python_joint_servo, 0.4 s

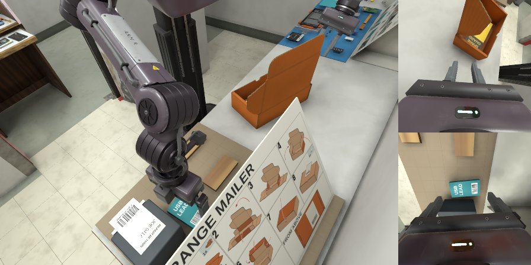R joints 98 32 -129 44 -69 29 -7, 622 -396 98, 0 0 -100, 92 39 0, 110. L joints 83 75 -94 102 -59 28 59, 457 254 128, 4 -61 -79, -89 -38 25, 32. Torso joints 732. Base. Camera 877 -444 627, -58 28 -77, 55 83 -11
right.servo_j([1.702, 0.553, -2.245, 0.770, -1.199, 0.504, -0.120])
right.gripper.move(0.110)
left.servo_j([1.441, 1.306, -1.636, 1.783, -1.032, 0.480, 1.028])
left.gripper.move(0.032)
torso.move(0.732)
base.move(0.000, 0.000, 0.000)

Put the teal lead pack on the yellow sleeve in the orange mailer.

right.servo_j([1.557, 0.508, -2.187, 0.642, -1.147, 0.477, -0.154])
left.servo_j([1.444, 1.308, -1.635, 1.785, -1.035, 0.481, 1.029])
torso.move(0.730)
base.move(0.000, 0.000, -0.001)
